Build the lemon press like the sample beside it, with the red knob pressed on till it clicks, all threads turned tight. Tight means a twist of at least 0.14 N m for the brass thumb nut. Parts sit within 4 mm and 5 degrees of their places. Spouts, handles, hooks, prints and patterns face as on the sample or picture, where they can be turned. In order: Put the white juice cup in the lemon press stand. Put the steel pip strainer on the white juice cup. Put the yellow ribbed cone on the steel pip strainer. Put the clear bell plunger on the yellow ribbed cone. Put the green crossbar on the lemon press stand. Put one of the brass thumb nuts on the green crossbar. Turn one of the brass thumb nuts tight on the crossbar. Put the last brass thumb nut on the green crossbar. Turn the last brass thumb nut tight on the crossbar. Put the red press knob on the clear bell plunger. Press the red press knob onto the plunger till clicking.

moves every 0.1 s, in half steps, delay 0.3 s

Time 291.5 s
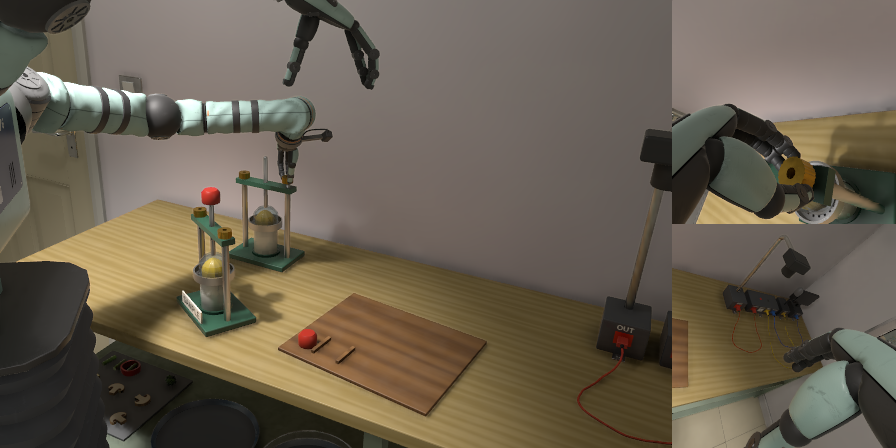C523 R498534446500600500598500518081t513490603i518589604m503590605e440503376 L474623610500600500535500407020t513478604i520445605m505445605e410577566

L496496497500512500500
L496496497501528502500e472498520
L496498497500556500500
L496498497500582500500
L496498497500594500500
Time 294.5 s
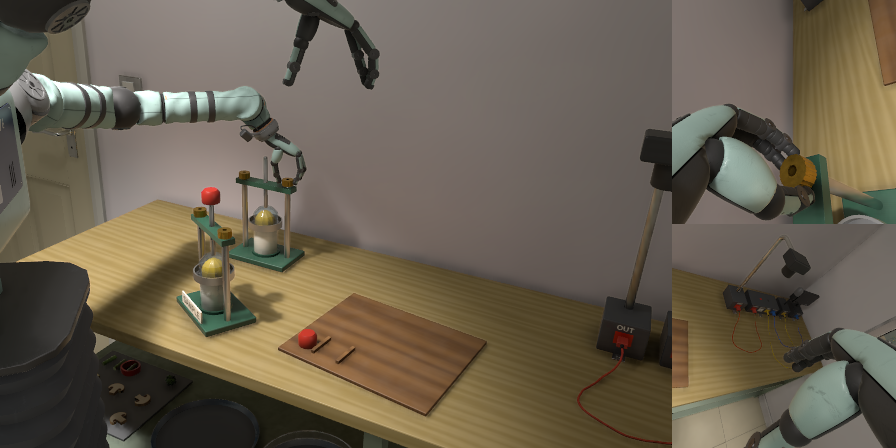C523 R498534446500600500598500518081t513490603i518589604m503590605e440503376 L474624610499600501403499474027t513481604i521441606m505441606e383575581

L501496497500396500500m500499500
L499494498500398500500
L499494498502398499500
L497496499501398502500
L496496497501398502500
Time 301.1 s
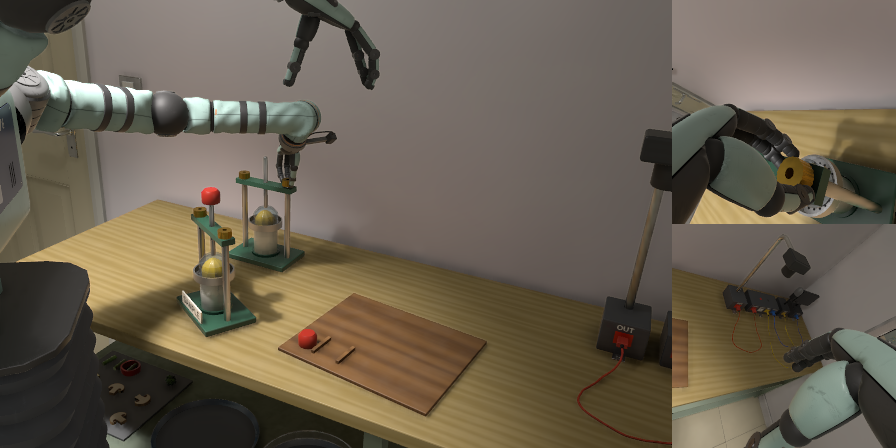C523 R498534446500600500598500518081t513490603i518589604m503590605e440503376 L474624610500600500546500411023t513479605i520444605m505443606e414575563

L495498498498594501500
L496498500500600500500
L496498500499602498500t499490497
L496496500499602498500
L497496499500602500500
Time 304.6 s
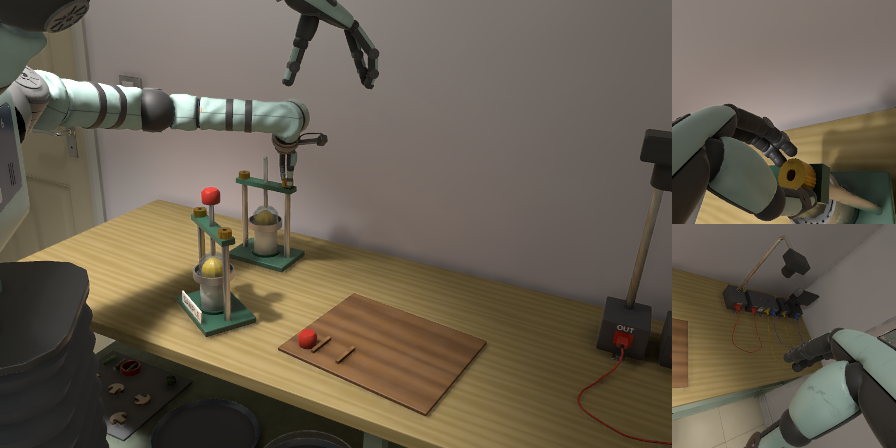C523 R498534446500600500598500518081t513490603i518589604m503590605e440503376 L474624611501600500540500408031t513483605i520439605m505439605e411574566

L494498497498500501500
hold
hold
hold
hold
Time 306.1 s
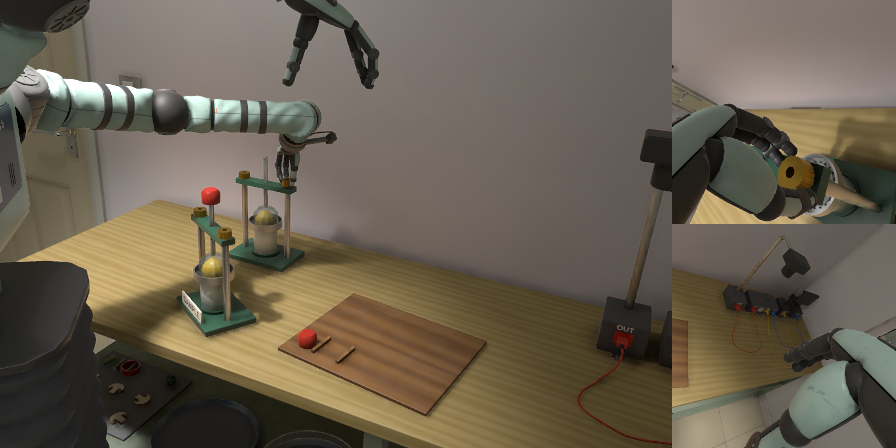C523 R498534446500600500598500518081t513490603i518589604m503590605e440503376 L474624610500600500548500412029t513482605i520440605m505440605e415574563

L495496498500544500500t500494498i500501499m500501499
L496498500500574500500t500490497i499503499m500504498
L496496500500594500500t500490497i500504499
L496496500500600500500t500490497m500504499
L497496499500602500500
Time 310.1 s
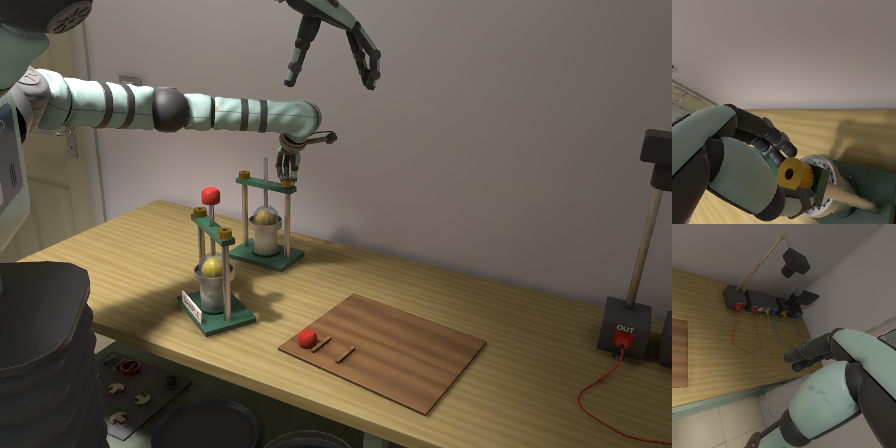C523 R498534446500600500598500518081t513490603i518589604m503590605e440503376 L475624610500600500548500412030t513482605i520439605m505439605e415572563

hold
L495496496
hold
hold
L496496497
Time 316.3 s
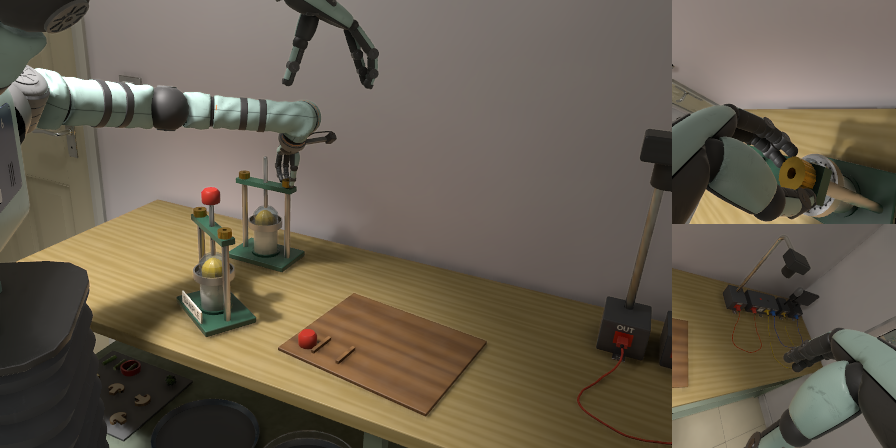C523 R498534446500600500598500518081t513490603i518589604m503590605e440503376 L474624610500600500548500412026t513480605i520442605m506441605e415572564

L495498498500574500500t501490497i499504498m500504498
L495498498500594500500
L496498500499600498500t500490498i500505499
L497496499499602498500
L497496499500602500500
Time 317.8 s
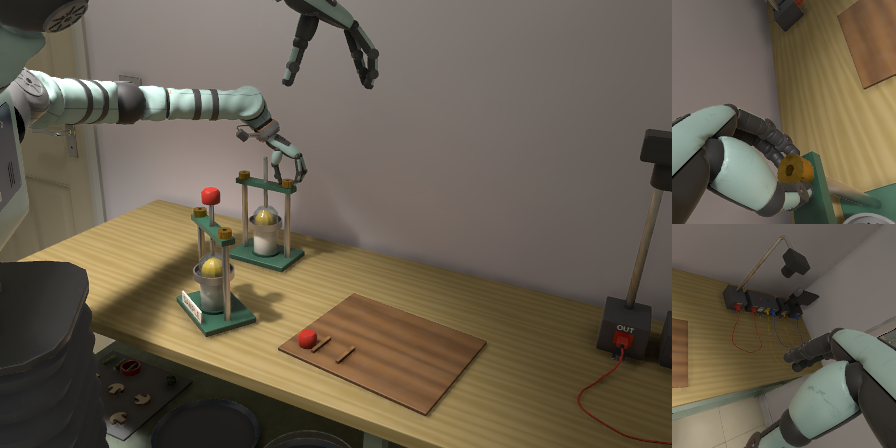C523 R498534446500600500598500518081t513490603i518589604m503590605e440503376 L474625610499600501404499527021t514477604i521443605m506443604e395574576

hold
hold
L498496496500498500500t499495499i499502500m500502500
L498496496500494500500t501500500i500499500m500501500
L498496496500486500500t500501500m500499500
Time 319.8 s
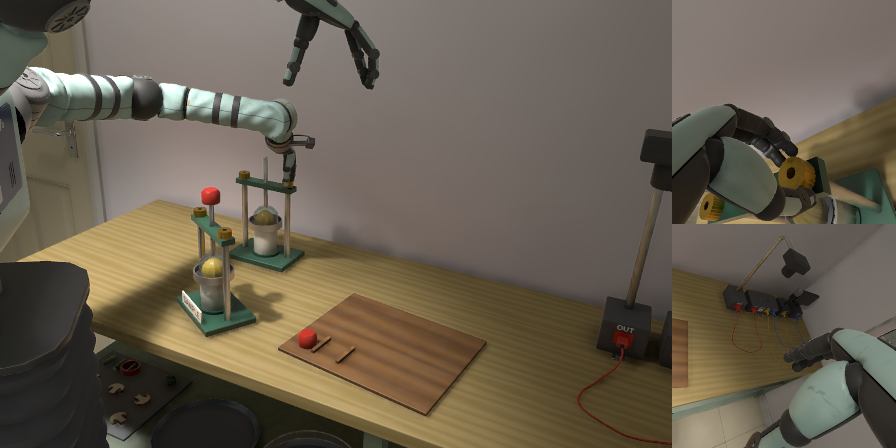C523 R498534446500600500598500518081t513490603i518589604m503590605e440503376 L474624610501600500514500401030t513482605i521439605m505439605e406571571

hold
hold
hold
hold
L497498495
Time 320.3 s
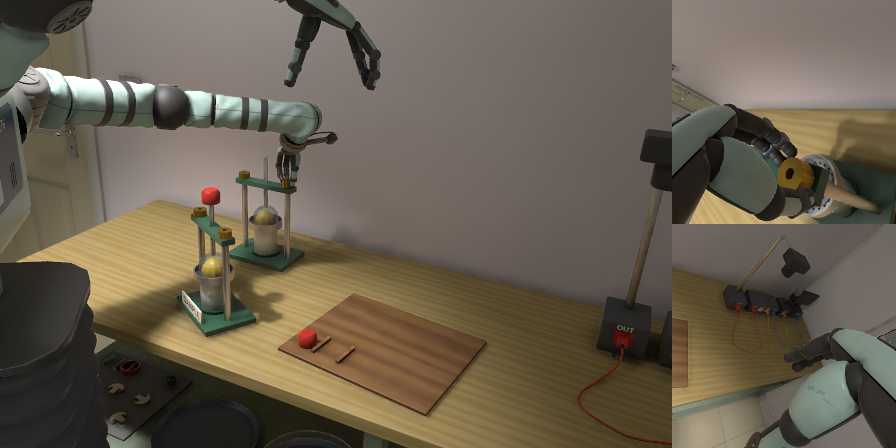C523 R498534446500600500598500518081t513490603i518589604m503590605e440503376 L475624610500600501548501412030t513482605i520439605m505439605e415571564

hold
hold
hold
hold
L494494497499502498500t500494500i500505500m500505500
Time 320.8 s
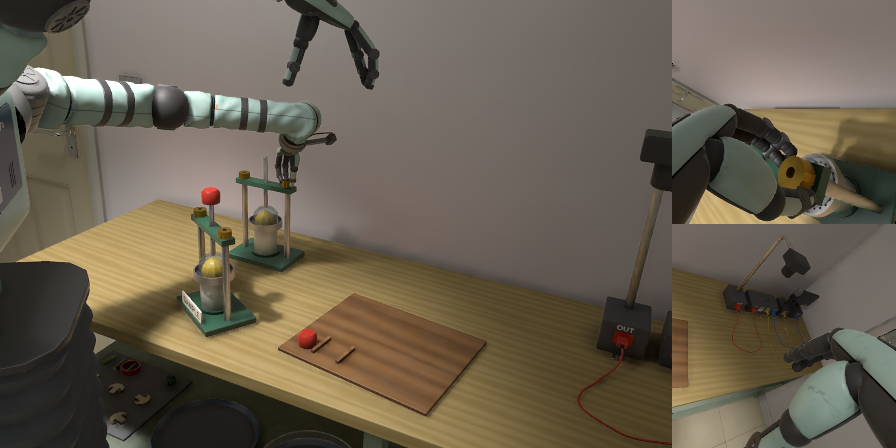C523 R498534446500600500598500518081t513490603i518589604m503590605e440503376 L474624610500600501548501412030t513482605i520439605m505439605e415571564

L495494498497506499500
L497494499500516500500i500505500m500505500
L497496499500532500500t500497499i500500499m500500499e467494527
L496498497499560498500t500493498i500501499m500501499
L496498497499586498500t501489497i500503499m500502499
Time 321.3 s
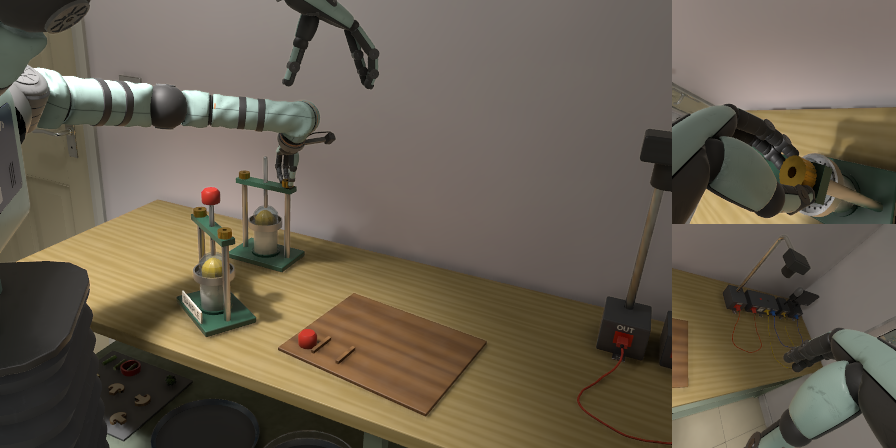C523 R498534446500600500598500518081t513490603i518589604m503590605e440503376 L474624610500600500545500411024t513480605i520443605m505443605e414571565

L495496498500598500500m500503499
L495496498500602500500t500490498i499505499m500504499
L497496499499602498500
L499496498499602498500i499506499m500505499
L498496496499602498500
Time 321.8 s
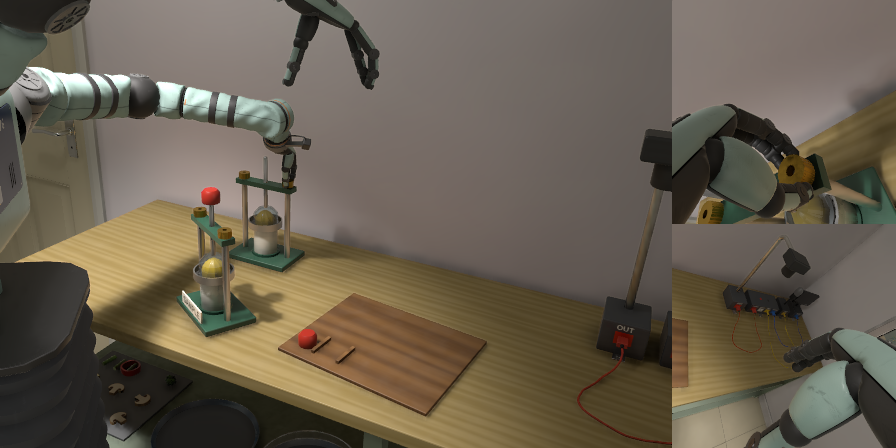C523 R498534446500600500598500518081t513490603i518589604m503590605e440503376 L474625610500600500467500405021t514477604i520443605m505444605e392568579

L496496497501602497500
L497496499501602497500
L497496499500602500500
L497496499500600500500
L499496498499594498500
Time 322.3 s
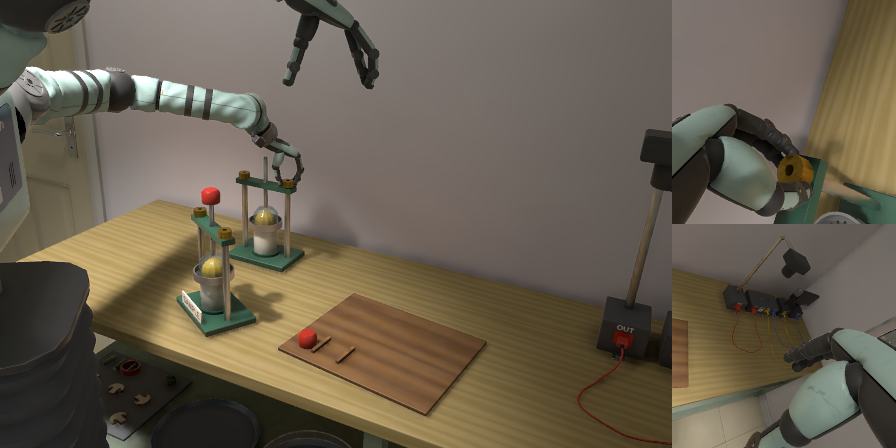C523 R498534446500600500598500518081t513490603i518589604m503590605e440503376 L474625610499600500404499473021t513476604i520443605m506443605e383569582

L498496496498558496500
L497496495501522497500
L495496496t500493498i499505499m500504498
L495496496t499495499i499504499m500503499
Lt500496499i499503499m500503499
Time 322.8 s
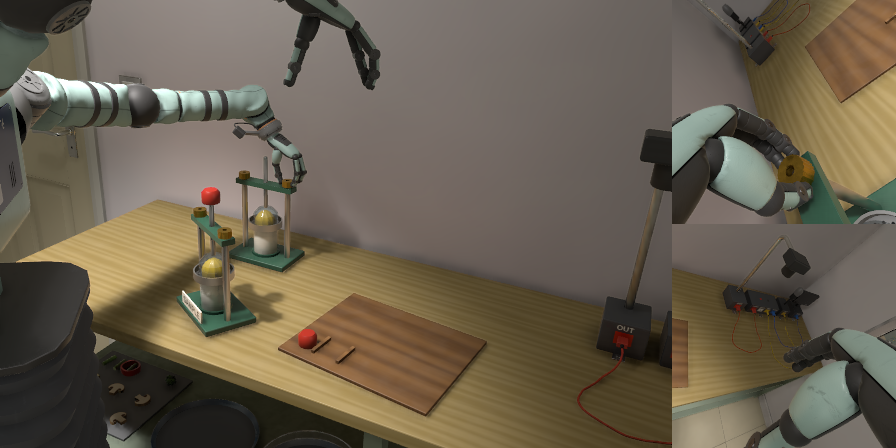C523 R498534446500600500598500518081t513490603i518589604m503590605e440503376 L474625610501600499407501536021t513477604i520443605m506444605e396574576

L497496495500496500500t500499500i500501500m500501500
L497496495500494500500t501500500i500499500m500501500
L496494497500486500500t501501500m500499500
L496494497500472500500t501501500i500498500m500498500
L498494496501442502500t501502500i500498500m500497500
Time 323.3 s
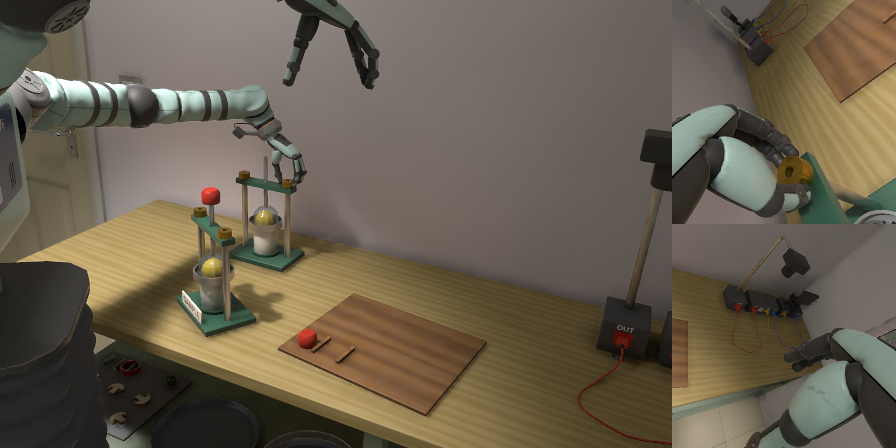C523 R498534446500600500598500518081t513490603i518589604m503590605e440503376 L474625610501600500406501535023t512478605i520443605m506443605e395574576

L498494496500412500500t500503500i500497500m500497500e440464528
L497496495499402498500m500498500
L496496493497400499500t500502500i500499500
L499496494499398498500
L501496497499398498500t500501500
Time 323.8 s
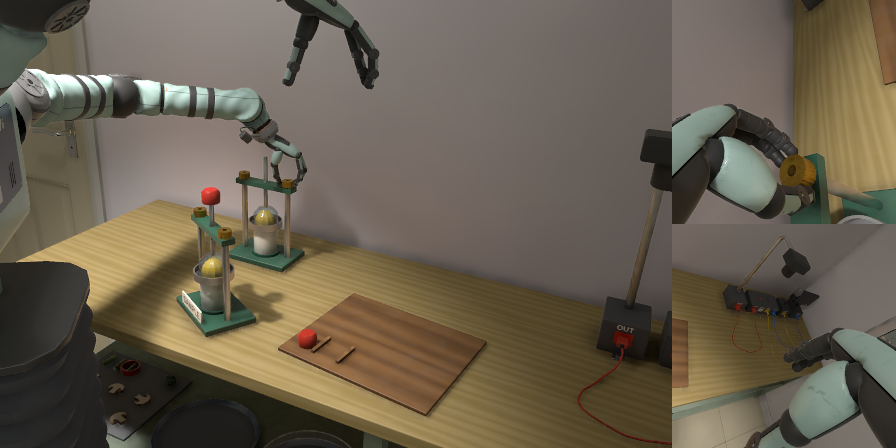C523 R498534446500600500598500518081t513490603i518589604m503590605e440503376 L474624610499600500403499474029t513481605i520439605m506439605e383567582

L502496499500398500500
L500496500500396500500
L497494499500396500500
L496494497501398502500
L498496496501398502500
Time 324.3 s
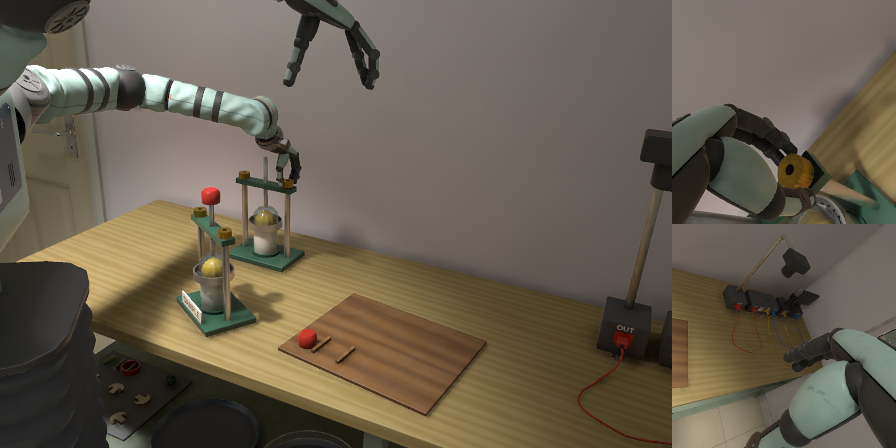C523 R498534446500600500598500518081t513490603i518589604m503590605e440503376 L474625610500600499457499410031t513482605i520439605m506439605e388566580

L498496496501404502500
L496496493499440503500
L496496493499478503500
hold
hold
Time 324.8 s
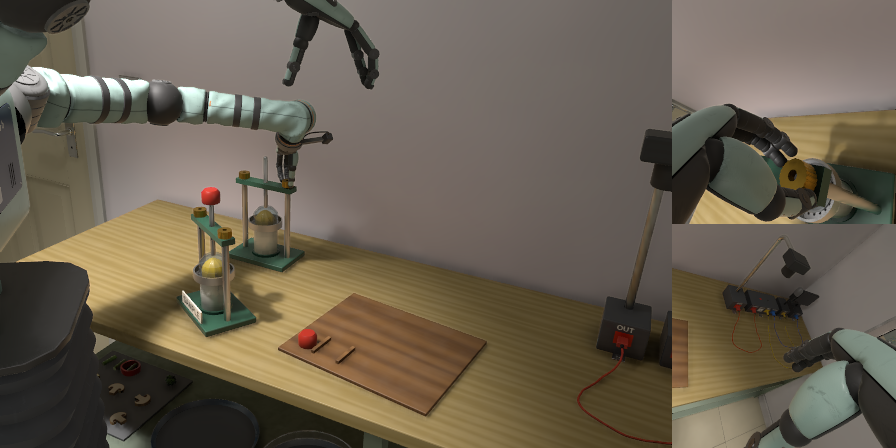C523 R498534446500600500598500518081t513490603i518589604m503590605e440503376 L474624610501600500546499411031t513483605i520439605m506439605e413570566

hold
hold
L498498496501504502500t500494500i500506500m500505500
L500498496501508502500
L498498496500516500500i500506500m500505500
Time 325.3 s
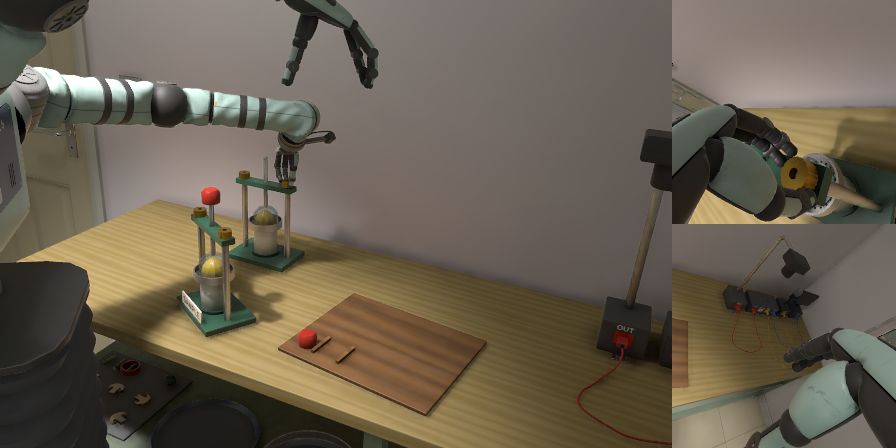C523 R498534446500600500598500518081t513490603i518589604m503590605e440503376 L474624610501600500548499412031t513483605i520439605m506439605e414570565

L496498497500530500500t500497499i500500499m500500499
L496498497500560500500t500493498i499502499m500501499e442490545
L495498498499588498500t501490497i499503498m500503498
L495498498499598498500i499504499
L497496499500600500500t500490498i500505499m500505499
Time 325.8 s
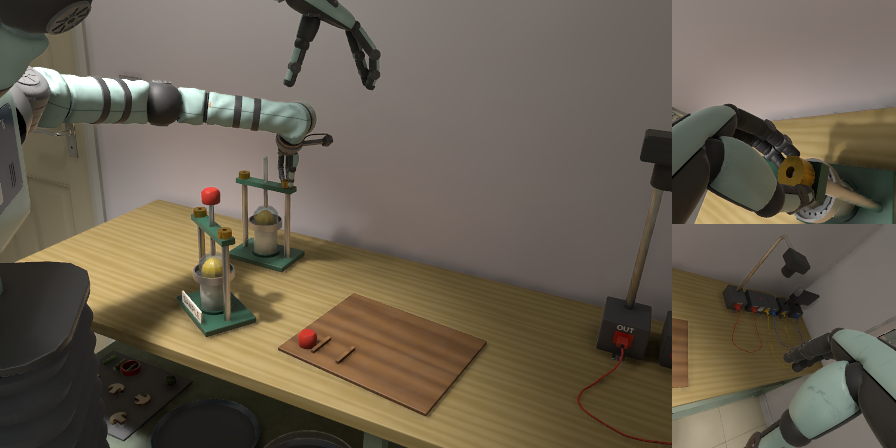C523 R498534446500600500598500518081t513490603i518589604m503590605e440503376 L474625610500600500522500402023t513479604i520443605m506443605e406569571

L497496499500602500500
L497496499497602499500i499506499
L498498496497600499500
L498498496499600498500
L497496499499600498500
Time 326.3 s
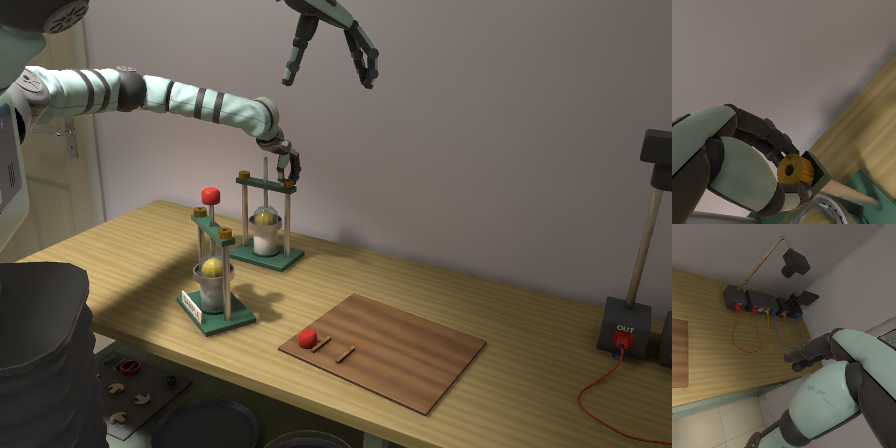C523 R498534446500600500598500518081t513490603i518589604m503590605e440503376 L474625610499600500434499425021t514477604i520443605m506443605e386566581

L497496499500602500500
L498496501500600500500
L499496498499594498500
L497498495498560496500
hold
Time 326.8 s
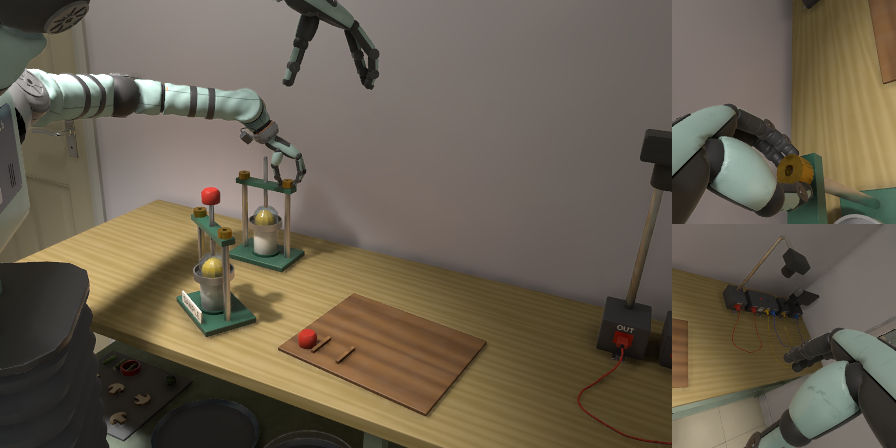C523 R498534446500600500598500518081t513490603i518589604m503590605e440503376 L474625610498600501400498502021t513477604i520443605m506443605e385570581

L497496495t500493498i500505499m499503499
hold
Lm500503499
Lt501498500i500502500m501501500
L497496495500496500500t501500500i499499500m501500500
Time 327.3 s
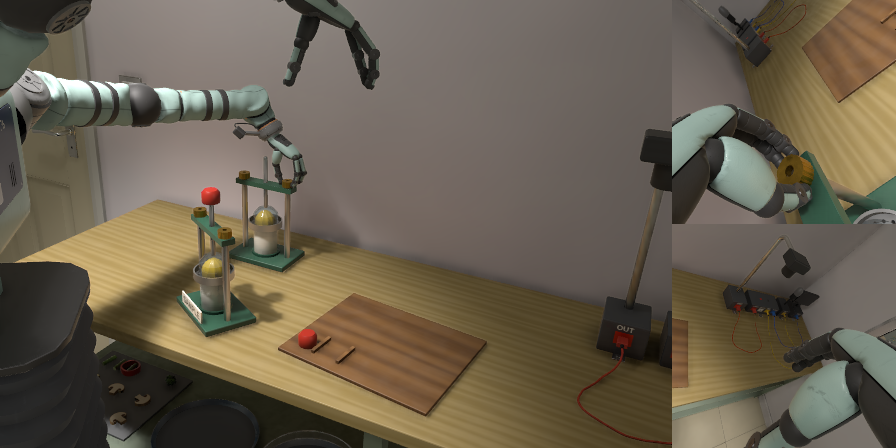C523 R498534446500600500598500518081t513490603i518589604m503590605e440503376 L474625610500600500407500537021t512477604i520443605m505443605e397573576

L497496495500486500500t501501500i499498500m500499500
L496494497500470500500t501501500i500497500m500498500
L496494497501440502500t501502500i500497500m500497500e441480525
L498494496502414499500t500502500m500497500
L497496495501404497500t500503500m500498500
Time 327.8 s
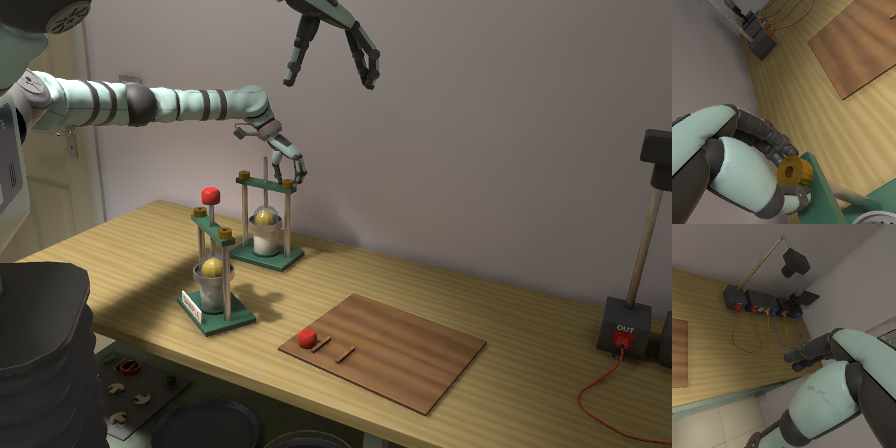C523 R498534446500600500598500518081t513490603i518589604m503590605e440503376 L474625610500600500404500529025t512479604i519442605m506442605e395574577

L499496494499404498500t500502500
L500496496499402498500
L501496497499398498500
L500494500502398499500
L500494500503398501500
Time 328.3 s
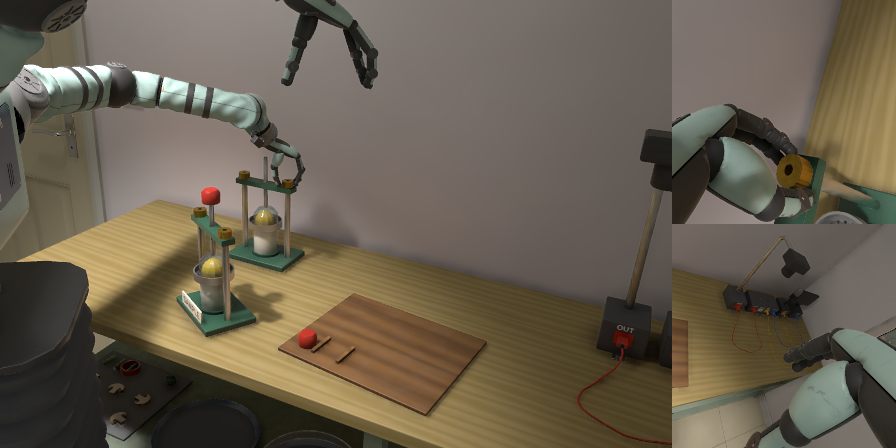C523 R498534446500600500598500518081t513490603i518589604m503590605e440503376 L474625609499600500419499442030t512482604i520439605m506439605e384564582

L497494499500396500500
L496496497500396500500
L498496496501398502500
L498496496501402502500
L496496493501436502500
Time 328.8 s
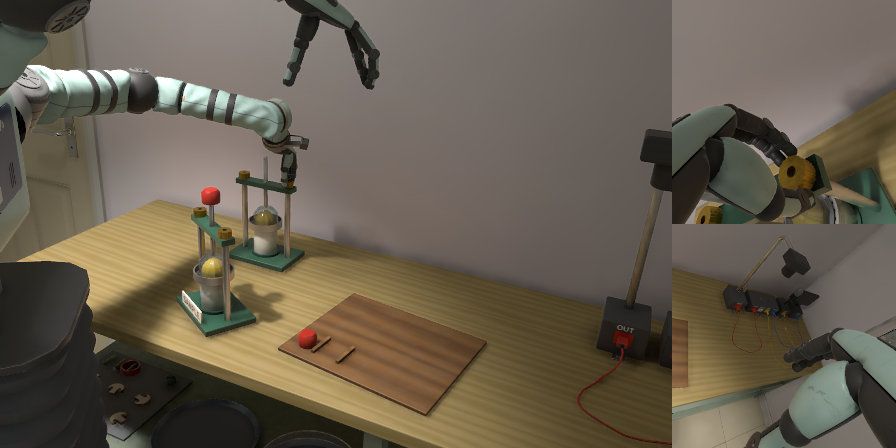C523 R498534446500600500598500518081t513490603i518589604m503590605e440503376 L474625610501600499502499400030t512482604i520439605m506439605e400567575

hold
hold
hold
L496496497500498500500
L498496496
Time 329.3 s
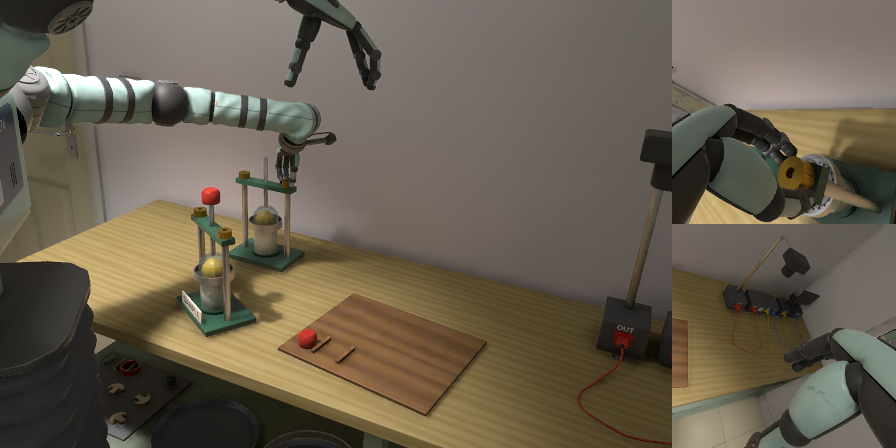C523 R498534446500600500598500518081t513490603i518589604m503590605e440503376 L474625610500600500547500412031t512482604i520439605m506439605e414569565

Lt500495500i500505500m500505500
L498496496498502501500
L497496499498508501500t500495500i500505500m500505500
L497496499500520500500t501498499i500501499m500501499
L496498497500542500500t501494498i500502499m499502499e457492534
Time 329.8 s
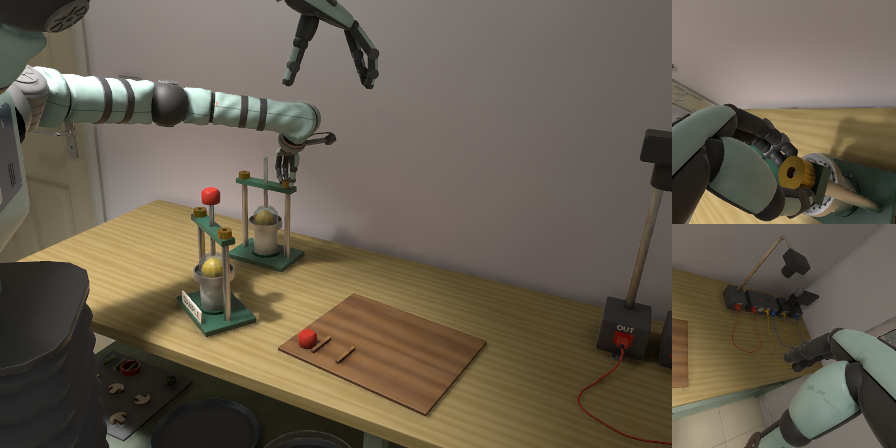C523 R498534446500600500598500518081t513490603i518589604m503590605e440503376 L474625610500600500548500412026t512480604i520441606m506441605e415569564

L495498498500572500500t501490497i500503499m499504498
L495498498499592498500t501490498i500504499
L497496499499600498500m500504499
L497496499500602500500i499504499
L497496499500602500500t500491498
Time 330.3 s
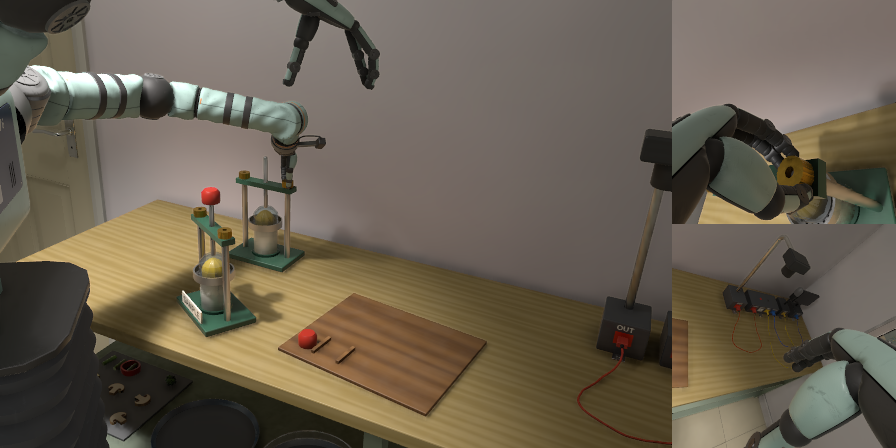C523 R498534446500600500598500518081t513490603i518589604m503590605e440503376 L474625610500600500498500400021t513478604i520444605m505444605e400567575

L499496498497602499500
L498496496497602499500t499491498
L496496497499600498500
L497496499499598498500
L499496498499596498500
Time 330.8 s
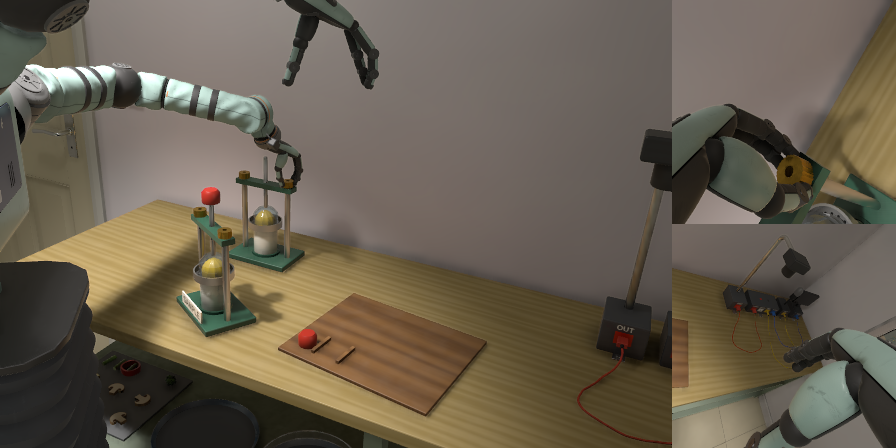C523 R498534446500600500598500518081t513490603i518589604m503590605e440503376 L474625610498600499417498445021t513477604i520443605m505444605e384565582

L498496501499596498500
L499496498499584498500
L500498496499548498500
L498496496499516498500
L496496497
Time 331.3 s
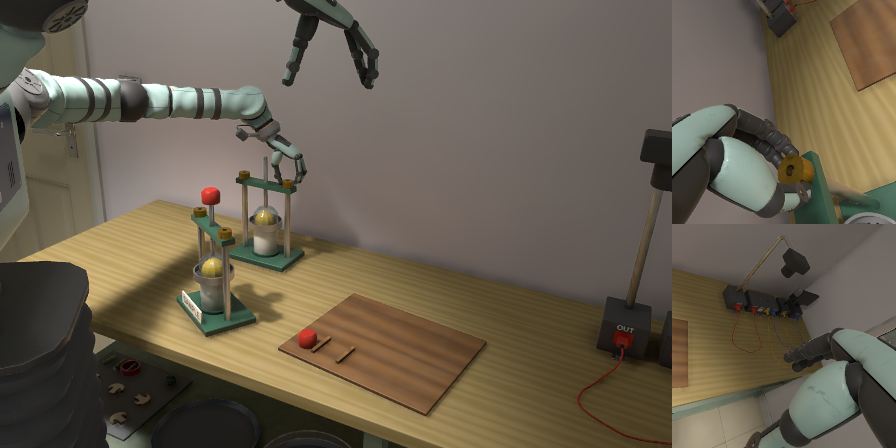C523 R498534446500600500598500518081t513490603i518589604m503590605e440503376 L474625610499600500403499523021t513477604i520443605m505444605e390572579

hold
Lt499494498i500503499m500502499
L498496496500498500500t500499500i500501500m500501500
L498496496500492500500t500501500i500499500m500499500
L498494496500484500500t500501500i500498500
